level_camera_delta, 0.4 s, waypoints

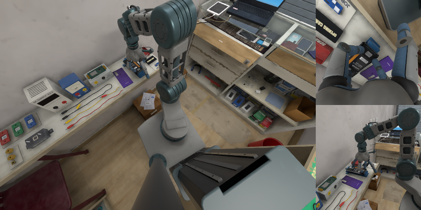R -133 552 515, 0 100 0, -75 0 -67, 37, tips 0 -28 156, 103 0 153, 0 28 157, -98 0 156. Base. Camera 1452, 0 92 40, 100 0 0

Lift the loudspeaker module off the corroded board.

R500485500500500500485t500530482i495500502m500456469r501500500 B500500500
